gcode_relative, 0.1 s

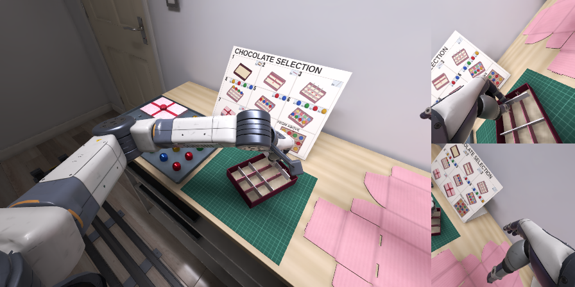R 476 -318 272, 0 0 -100, 100 0 0, 96, tips 15 -12 123, 21 106 124, 4 106 125, -13 107 122, -28 104 102. L 514 -59 67, 15 -1 -99, -76 64 -12, 0, tips 15 -40 124, 16 -53 126, 7 -44 68, -10 -41 61, -21 -40 55. Base. Head 15 44. Camera 129 22 482, 69 19 -70, 26 -96 0

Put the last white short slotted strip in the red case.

G4 P0
